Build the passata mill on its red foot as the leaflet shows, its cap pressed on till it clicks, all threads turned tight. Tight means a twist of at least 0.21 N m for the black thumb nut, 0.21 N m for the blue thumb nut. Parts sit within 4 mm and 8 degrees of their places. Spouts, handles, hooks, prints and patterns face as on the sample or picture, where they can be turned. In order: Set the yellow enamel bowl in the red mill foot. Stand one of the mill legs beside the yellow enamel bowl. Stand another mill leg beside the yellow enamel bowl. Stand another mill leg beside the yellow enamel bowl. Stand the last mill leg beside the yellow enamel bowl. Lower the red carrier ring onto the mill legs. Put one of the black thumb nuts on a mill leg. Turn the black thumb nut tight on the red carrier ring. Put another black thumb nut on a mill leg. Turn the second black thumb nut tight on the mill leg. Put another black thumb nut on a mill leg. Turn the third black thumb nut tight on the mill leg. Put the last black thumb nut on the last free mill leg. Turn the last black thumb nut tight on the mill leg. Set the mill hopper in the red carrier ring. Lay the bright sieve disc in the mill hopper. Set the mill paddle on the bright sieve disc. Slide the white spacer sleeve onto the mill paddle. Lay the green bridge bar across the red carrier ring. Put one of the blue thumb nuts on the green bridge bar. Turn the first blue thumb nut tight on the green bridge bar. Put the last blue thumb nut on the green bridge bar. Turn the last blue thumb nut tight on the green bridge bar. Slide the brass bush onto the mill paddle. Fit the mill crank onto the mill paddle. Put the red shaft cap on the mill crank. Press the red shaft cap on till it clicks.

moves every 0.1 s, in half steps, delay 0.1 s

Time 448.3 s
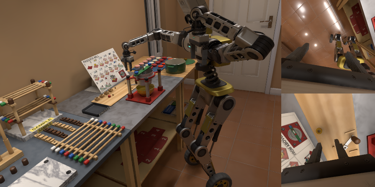C525 R461651693500600500578500438039e532580700 L567580500500600500478500598110e618560463

R490562545500520500500
R494548521
R499534506502504502500
R500516500
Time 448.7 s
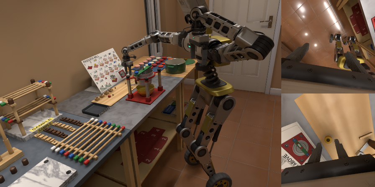C525 R459663701500600500571500429039e527583696 L567580500500600500478500598110e618560463

R500504498500500500500
hold
hold
R500512500
R500526500
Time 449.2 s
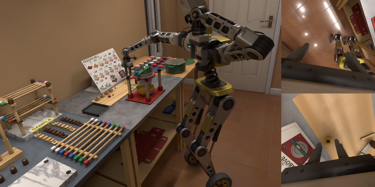C525 R459664701500600500571500429039e527584696 L567580500500600500478500598110e618560463

R500530500
R500526500
R500518500
R500508500
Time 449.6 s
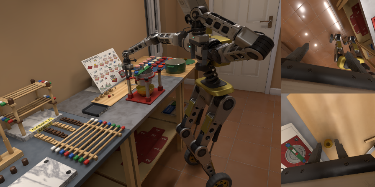C525 R459670701500600500570500429039e525586695 L567580500500600500478500598110e618560463

R500502500
hold
R500500500500500500461
hold
hold
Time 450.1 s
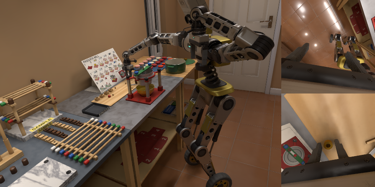C525 R459671701500600500571500429039e525587694 L567580500500600500478500598110e618560463

hold
hold
hold
R500486500
R501470496500498500500
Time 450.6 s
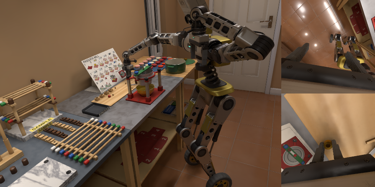C525 R459671701500600500571500429023e525587694 L567580500500600500478500598110e618560463

R507450483500488500500
R514436466500476500500
R524430443500470500500
R532432426500468498500
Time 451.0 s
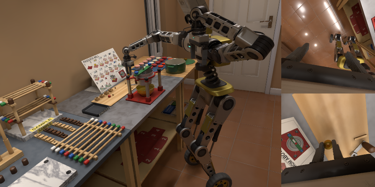C525 R461659696500600500579500439023e529583698 L567580500500600500478500598110e618560463

R533438419498468498500
R533440417498468500500
R533440417500468500500
R536442415500468498500
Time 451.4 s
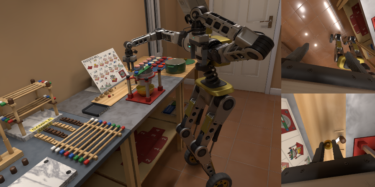C525 R469645678499600500592501460023e536580703 L567580500500600500478500598110e618560463

R536442415498468498500e497482495
R534440415498468500500e491476492
R534440415500468500500
R533442417500468498500
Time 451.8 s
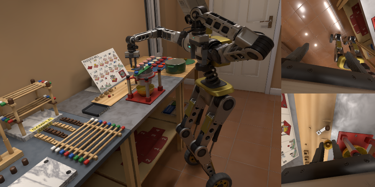C525 R476633661499600500598501481023e536577702 L567581500500600500478500598110e618560463

R533442417498468498500
R534440415498468498500
R536440415500468500500
R536440415500468500500
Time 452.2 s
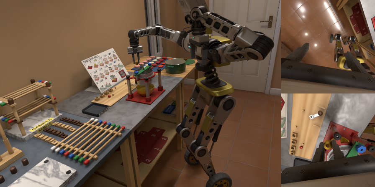C525 R484618640500600500600500509023e530571697 L567580500500600500478500598110e618560463

R533440417498468500500e467458457
R533444417498466500500e468454452
R533454421500466500500e470458450
R529468430500468498500e474468455
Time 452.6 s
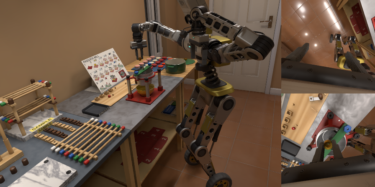C525 R491607624500600500595500531023e523562688 L567580500500600500478500598110e618560463

R519498453498474498500
R508526477498482500500
R503536494
R500532500
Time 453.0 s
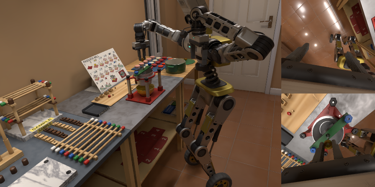C525 R496607613500600500587500550023e518558681 L567580500500600500478500598110e618560463

R500518500500500500500
R500506500
hold
hold
R500504500
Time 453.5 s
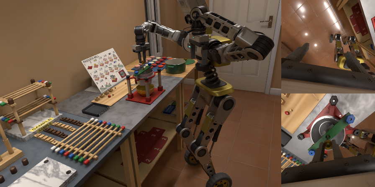C525 R496610613500600500587500550023e518560681 L567580500500600500478500598110e618560463

R498510502
R500516502
R500520500
R500526500
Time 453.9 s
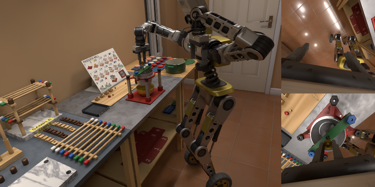C525 R496612613500600500587500550023e518561682 L567580500500600500478500598110e618560463

R500530500
R500528500
R500524500
R500514500
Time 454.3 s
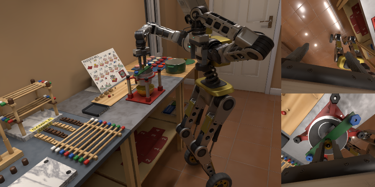C525 R496618613500600500587500550023e517563682 L567580500500600500478500598110e618560463

hold
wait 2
R500502500
R500508500
R500512500
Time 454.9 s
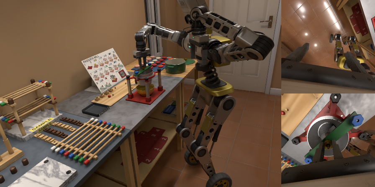C525 R496620613500600500587500550023e517564682 L567580500500600500478500598110e618560463

R500514500
R500514500
hold
hold
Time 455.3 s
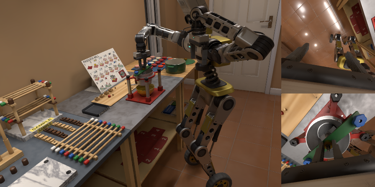C525 R496623613500600500587500550023e516565682 L567580500500600500478500598110e618560463

R500502500500500500512
hold
hold
hold
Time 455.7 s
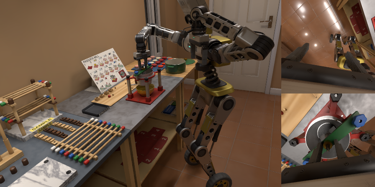C525 R496623613500600500587500550035e516565682 L567580500500600500478500598110e618560463

hold
hold
R500488500
R498472502
R495460505500492500500e508482503
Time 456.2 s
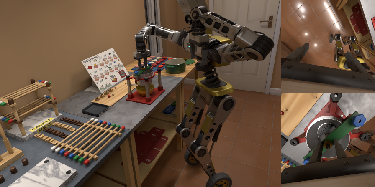C525 R496621613500600500587500550035e516565682 L567581500500600500478500598110e618560463

R491458515500482500500e511486508
R477472538500474500500e518500522
R460490562500466500500
R450506574500464500500
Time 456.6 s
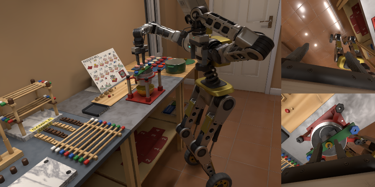C525 R492614619500600500578500563035e519563685 L567581500500600500478500598110e618560463

R447520580500464500500
R449530580500462500500
R449536578500462500500
R450544574502462500500
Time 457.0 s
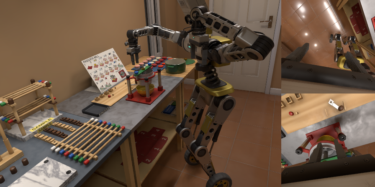C525 R480619637500600499557500582035e524569692 L567580500500600500478500598110e618560463

R453552571502462502500
R455558569500462502500
R457564567500464500500e507512507
R461570558500464500500
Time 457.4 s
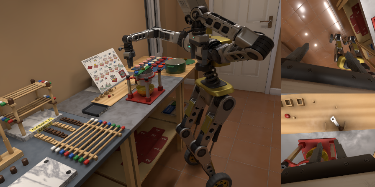C525 R470631653500600500532500595035e527575696 L567580500500600500478500598110e618560463

R467572547500462502500
R475580536502462502500
R481586527502462502500
R489586516500464500500
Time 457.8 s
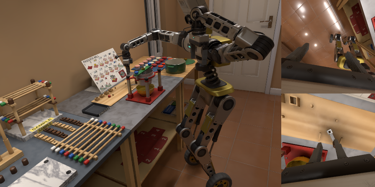C525 R464646662500600500508500600035e526579695 L567580500500600500478500598110e618560463

R494582509500470500500
R500562502500482502500
R500538500500492502500
R500518500500498500500
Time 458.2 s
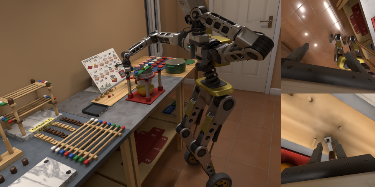C525 R462663664500600500486500599035e523584693 L567580500500600500478500598110e618560463

hold
hold
hold
R500512500
R500526500
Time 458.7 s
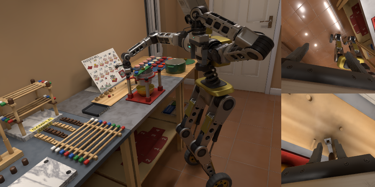C525 R462666664500600500485500599035e523584693 L567580500500600500478500598110e618560463

R500532500
R500528498
R502518500
R500510500
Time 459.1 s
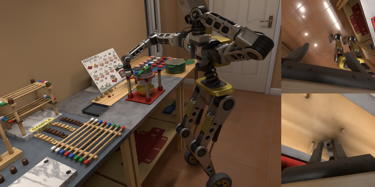C525 R462671664500600500485500599035e521586691 L567580500500600500478500598110e618560463

hold
hold
R500498500500500500465
hold
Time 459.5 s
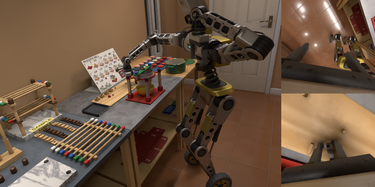C525 R462673664500600500485500599035e521587691 L567580500500600500478500598110e618560463

hold
hold
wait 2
R500486500
R500466498500498500500
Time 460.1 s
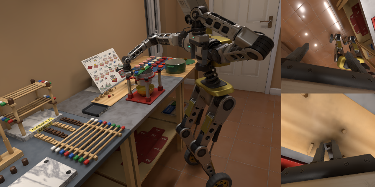C525 R462673664500600500485500599021e521587691 L567580500500600500478500598110e618560463

R503438496500490500500e510476512
R505416495500480500500e516468515 Le500498500
R509402485500474500500
R516398477500472498500
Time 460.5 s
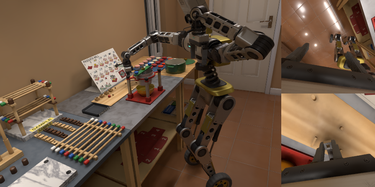C525 R462660663499600500477500597021e524582694 L567580500500600500478500598110e618559463

R523400465500472498500
R531406455500472500500
R537414444500470500500
R540422438500472498500
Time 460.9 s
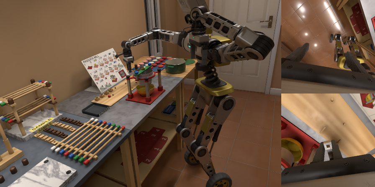C525 R467641657500600500459500591021e527577696 L567580500500600500478500598110e618559463

R543430431500472498500
R548436425498474498500e485470481
R550440424498474500500
R551442422500474500500
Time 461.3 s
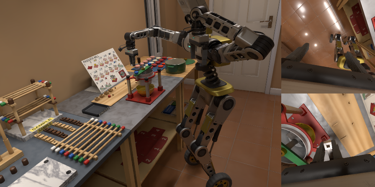C525 R477622641500600500438500579021e526572694 L567581500500600500478500598110e618560463

R549442421500474498500
R549444421500474498500
R548452423500474500500
R545466431498474500500e480466462
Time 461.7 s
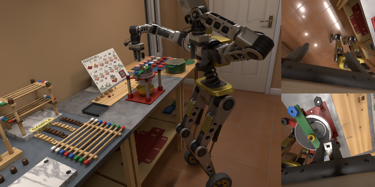C525 R489609623500600500423500564021e521565687 L567580500500600500478500598110e618560463

R531494455498478498500
R516524479500484498500
R505536493500492500500
R500532498
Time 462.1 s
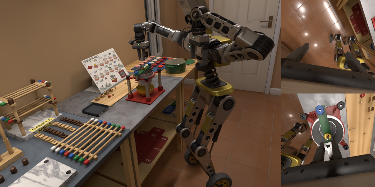C525 R496607613500600500414500551021e517561681 L567580500500600500478500598110e618560463

R500518500
hold
hold
R498500500
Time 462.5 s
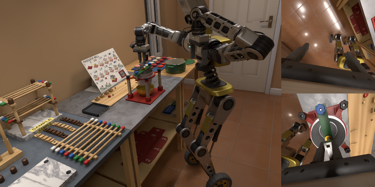C525 R496612613500600500413500550021e517563681 L567580500500600500478500598110e618560463

R498502500
R500510500
R502518500
R500524500
R500526500
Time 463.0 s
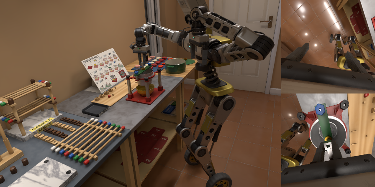C525 R496614613500600500413500550021e517564682 L567580500500600500478500598110e618560463

R500524502
R500520502
R500512500
hold
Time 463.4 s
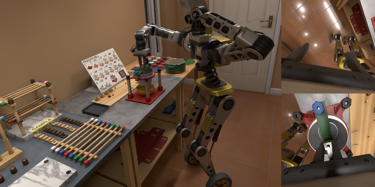C525 R496619613500600500413500550021e516566682 L567580500500600500478500598110e618560463

hold
R500500500500500500511
hold
hold
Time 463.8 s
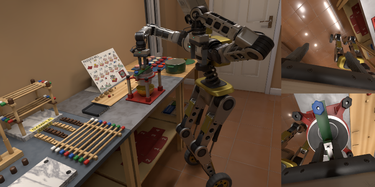C525 R496620613500600500413500550033e516566682 L567580500500600500478500598110e618560463

hold
hold
hold
R500488500
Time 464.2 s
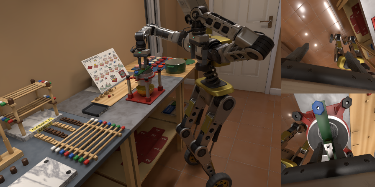C525 R496620613500600500413500550032e516566682 L567580500500600500478500598110e618560463

R498474500
R494462499498502502500
R486460499495504503500
R459476503493506507500
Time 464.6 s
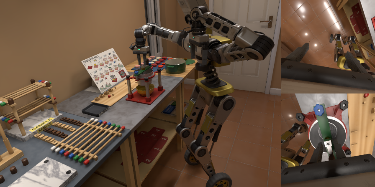C525 R495613613499600499414500551032e516565682 L567580500500600500478500598110e618560463

R432500504492506509503e500500500
R414524505490508508500
R406536505490508510500
R405544507490508510500
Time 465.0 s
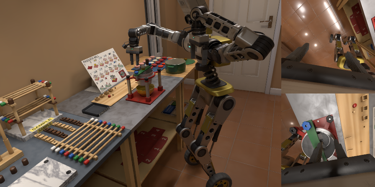C525 R482613613494600493416498555035e516565682 L567580500500600500478500598110e618560463

R408548506488508510500
R410554504488508510500
R412560504488508510500
R414564505488508510500
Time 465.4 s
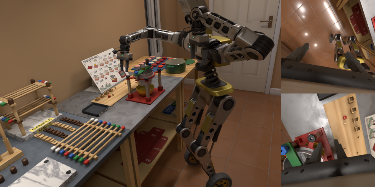C525 R459626614485598485421498561035e513571679 L567580500500600500478500598110e618560463

R418568503488508510500e484528479
R422570502490508510500
R424572503490508510500
R426574503488508510500
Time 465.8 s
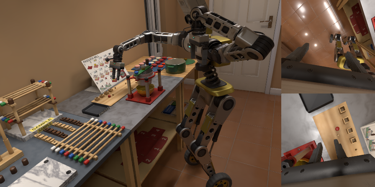C525 R441641615478595478425498566035e509578674 L567580500500600500478500598110e618560463

R431576502486508508500
R445578500486508508500
R462574499488506508500
R480556500
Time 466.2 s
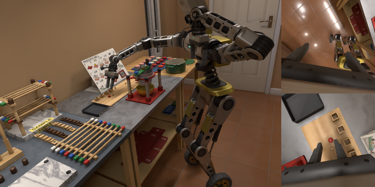C525 R427657616471591471429500570035e505589666 L567580500500600500478500598110e618560463

R494536499498502502500
R500518498
hold
hold
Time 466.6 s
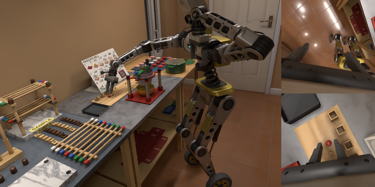C525 R426664616470590469430501571035e505594663 L567580500500600500478500598110e618560463

R500500500
R500502500
R500514500
R500526500
R500532500
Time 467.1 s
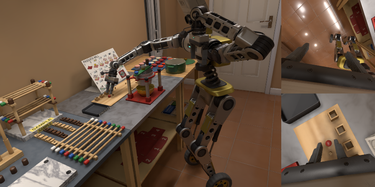C525 R426666616469590469430500571035e505595663 L567580500500600500478500598110e618560463

R500530500
R500518498500500502500
R500508498
R500502500
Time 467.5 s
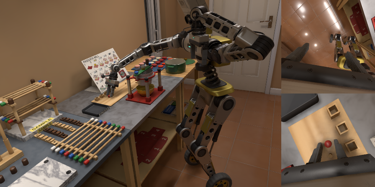C525 R426671616469590469430500571035e505598661 L567580500500600500478500598110e618560463

hold
R500500500500500500465
hold
hold
hold
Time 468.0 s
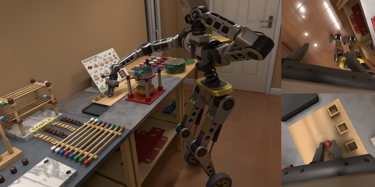C525 R426672616469590469430500571021e505598661 L567580500500600500478500598110e618560463

hold
hold
R500486500
R502468500500498500500
R518444499500490500500
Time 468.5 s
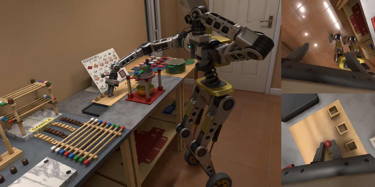C525 R426669616469590469429500571020e505598662 L567580500500600500478500598110e618560463

R539426499500482500500
R557418498500478498500
R572420495500476498500
R580422494500476500500e533456563
